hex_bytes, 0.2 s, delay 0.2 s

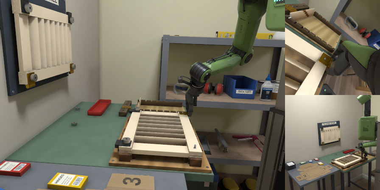R 234 310 988, 0 100 -8, 5 8 100, 29, tips 15 16 124, 15 77 126, 6 43 74, -10 40 66. Base. Camera 364, 1 23 97, 100 -4 0

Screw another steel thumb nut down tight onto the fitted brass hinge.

7FE8017F0800800800B45800800800800800800800800800800800800800800800
